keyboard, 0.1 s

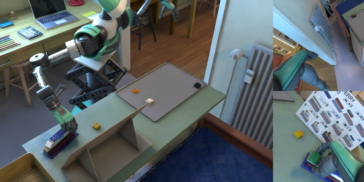R -329 1056 971, -1 100 0, 84 1 -55, 45, tips 15 17 124, 24 77 126, 6 77 125, -10 40 66, -21 39 59. L 245 905 1932, 0 100 0, -92 0 38, 96, tips 15 12 123, 21 -106 124, 4 -106 125, -13 -107 122, -28 -104 102. Base. Camera 1115, 1 64 77, 100 -1 0

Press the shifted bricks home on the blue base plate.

R> f1
